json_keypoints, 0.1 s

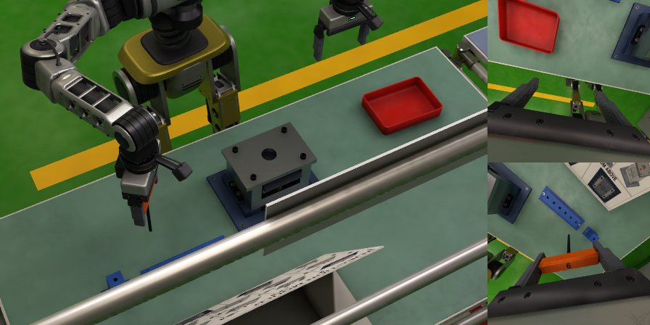R 523 -377 1173, 0 0 -100, 73 -68 0, 89. L 370 221 1134, 0 0 -100, -11 -99 0, 110. Base. Camera 1295 -699 2374, -49 35 -80, 56 83 2
{"right": {"points": [523.4, -377.3, 1293.2, 483.1, -339.6, 1173.4, 562.9, -414.4, 1173.0]}, "left": {"points": [369.8, 221.3, 1253.6, 362.7, 156.3, 1133.8, 377.4, 285.5, 1133.5]}, "base": [0.0, 0.0, 0.000]}

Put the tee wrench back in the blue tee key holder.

{"right": {"points": [538.1, -426.2, 1281.2, 517.3, -380.5, 1161.4, 558.3, -471.1, 1161.0]}, "left": {"points": [369.5, 221.5, 1253.6, 362.3, 156.6, 1133.8, 377.0, 285.8, 1133.5]}}
